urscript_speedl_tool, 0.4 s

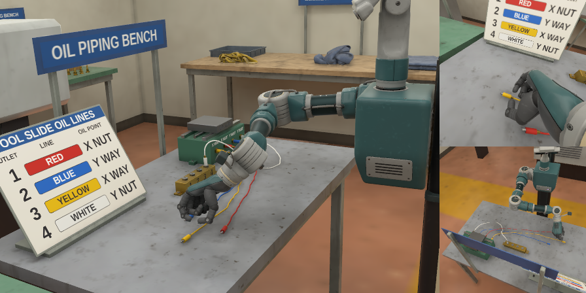R -90 577 1168, -24 88 -40, -86 -1 50, 8, tips 17 30 107, 18 64 108, 7 43 74, -10 40 66, -21 39 59. Base. Camera 619, -1 31 95, 100 5 0

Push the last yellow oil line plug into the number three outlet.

speedl(in_tool([-0.015, 0.032, 0.074, 0.01, 0.02, 0.01]), a=5)
rq_move(234)
set_thumb([0.000, 0.000, 0.000])
set_index([0.000, 0.000, 0.000])
set_middle([0.000, 0.000, 0.000])
set_ring([0.000, 0.000, 0.000])
set_little([0.000, 0.000, 0.000])
set_base([0.000, 0.000, 0.000])
